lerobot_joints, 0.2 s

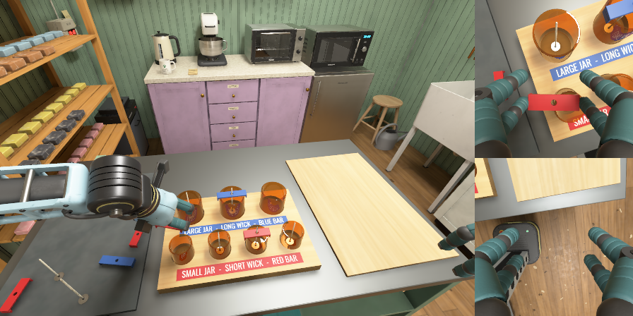R joints 80 118 -51 140 -69 94 -61, 284 -381 233, 20 -1 -98, -4 -100 0, 76, tips 19 -46 131, 19 46 131, -19 46 131, -19 -47 131. L joints 108 53 -108 129 -108 69 -23, 455 137 127, 42 -9 -90, -23 -97 -1, 57, tips 19 36 131, 19 -37 131, -19 -38 131, -19 38 131. Torso joints 714. Base. Camera 138 -4 547, 78 -3 -62, -4 -100 0
{"right_j1.pos": 79.6, "right_j2.pos": 117.9, "right_j3.pos": -51.1, "right_j4.pos": 140.1, "right_j5.pos": -69.5, "right_j6.pos": 94.3, "right_j7.pos": -61.4, "right_grip.pos": 68, "right_thumb_x.pos": 18.5, "right_thumb_y.pos": -46.1, "right_thumb_z.pos": 131.4, "right_index_x.pos": 18.6, "right_index_y.pos": 46.4, "right_index_z.pos": 131.3, "right_middle_x.pos": -18.6, "right_middle_y.pos": 46.0, "right_middle_z.pos": 131.3, "right_ring_x.pos": -18.6, "right_ring_y.pos": -46.6, "right_ring_z.pos": 131.2, "left_j1.pos": 108.4, "left_j2.pos": 53.1, "left_j3.pos": -108.2, "left_j4.pos": 129.4, "left_j5.pos": -107.7, "left_j6.pos": 69.3, "left_j7.pos": -23.2, "left_grip.pos": 51, "left_thumb_x.pos": 18.6, "left_thumb_y.pos": 36.3, "left_thumb_z.pos": 131.0, "left_index_x.pos": 18.6, "left_index_y.pos": -36.5, "left_index_z.pos": 131.1, "left_middle_x.pos": -18.6, "left_middle_y.pos": -38.0, "left_middle_z.pos": 131.1, "left_ring_x.pos": -18.6, "left_ring_y.pos": 38.2, "left_ring_z.pos": 130.9, "t1.pos": 714.4, "forward.pos": 0.0, "left.pos": 0.0, "turn_left.pos": 0.0}

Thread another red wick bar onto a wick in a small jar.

{"right_j1.pos": 79.7, "right_j2.pos": 118.1, "right_j3.pos": -51.3, "right_j4.pos": 140.2, "right_j5.pos": -69.5, "right_j6.pos": 94.1, "right_j7.pos": -61.5, "right_grip.pos": 69, "right_thumb_x.pos": 18.3, "right_thumb_y.pos": -46.2, "right_thumb_z.pos": 131.7, "right_index_x.pos": 18.6, "right_index_y.pos": 47.2, "right_index_z.pos": 131.2, "right_middle_x.pos": -18.6, "right_middle_y.pos": 46.7, "right_middle_z.pos": 131.2, "right_ring_x.pos": -18.6, "right_ring_y.pos": -46.5, "right_ring_z.pos": 131.2, "left_j1.pos": 109.4, "left_j2.pos": 35.2, "left_j3.pos": -104.2, "left_j4.pos": 124.0, "left_j5.pos": -104.7, "left_j6.pos": 77.6, "left_j7.pos": -0.3, "left_grip.pos": 51, "left_thumb_x.pos": 18.6, "left_thumb_y.pos": 36.5, "left_thumb_z.pos": 131.0, "left_index_x.pos": 18.6, "left_index_y.pos": -36.8, "left_index_z.pos": 131.2, "left_middle_x.pos": -18.6, "left_middle_y.pos": -29.2, "left_middle_z.pos": 130.3, "left_ring_x.pos": -18.6, "left_ring_y.pos": 29.1, "left_ring_z.pos": 130.0, "t1.pos": 715.0, "forward.pos": -0.3, "left.pos": 0.2, "turn_left.pos": 0.0}
